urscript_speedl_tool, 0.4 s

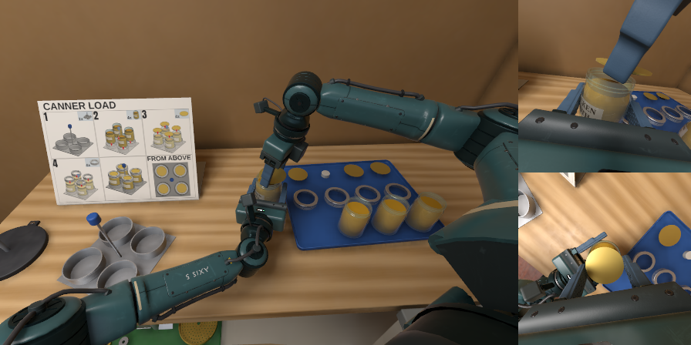R 34 367 430, -20 97 12, 54 1 84, 63. L 27 429 451, 23 0 97, 97 0 -23, 67. Base. Head -27 40. Camera 541, 0 65 76, 100 0 0

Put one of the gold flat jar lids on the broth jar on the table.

speedl(in_tool([0.010, 0.001, 0.030, 0.00, 0.00, 0.00]), a=5) # right
rq_move(121) # right
speedl(in_tool([0.000, 0.000, 0.000, 0.00, 0.00, 0.00]), a=5) # left
rq_move(122) # left
set_base([0.000, 0.000, 0.000])
set_head([0.00, 0.00])
